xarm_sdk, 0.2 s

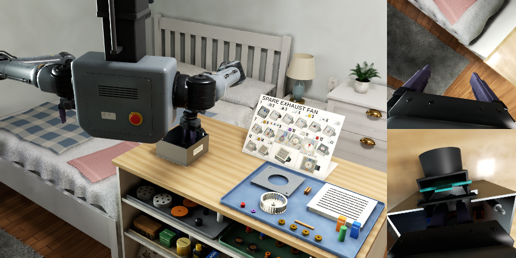R 524 -111 48, 1 0 -100, -38 -93 0, 25. L 331 401 181, 1 0 -100, 0 -100 0, 94. Base. Camera -1273 -488 1004, 88 18 -44, 20 -98 2
right.set_servo_cartesian([524.2, -111.0, 47.5, -180.0, -0.4, -22.1])
right.set_gripper_position(225)
left.set_servo_cartesian([331.0, 400.8, 181.4, -180.0, -0.4, -0.2])
left.set_gripper_position(850)
base.move(0.0, 0.0, 0.0)

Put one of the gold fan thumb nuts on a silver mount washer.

right.set_servo_cartesian([524.5, -111.1, 87.4, -180.0, -0.5, -22.1])
left.set_servo_cartesian([331.3, 400.8, 181.3, -180.0, -0.4, -0.2])
